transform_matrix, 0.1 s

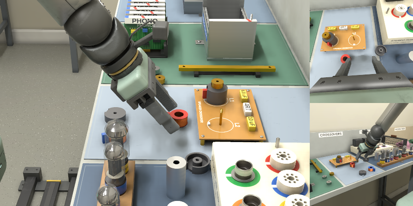R 470 123 58, 60 2 -80, 4 -100 0, 62. Camera 457 -603 531, -2 85 -53, 100 2 0
matrix: 0.798 0.036 0.601 0.470 0.030 -0.999 0.021 0.123 0.602 0.001 -0.799 0.058; gripper: 0.062

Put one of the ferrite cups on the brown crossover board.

matrix: 0.817 0.010 0.576 0.471 0.009 -1.000 0.005 0.119 0.576 0.001 -0.817 0.073
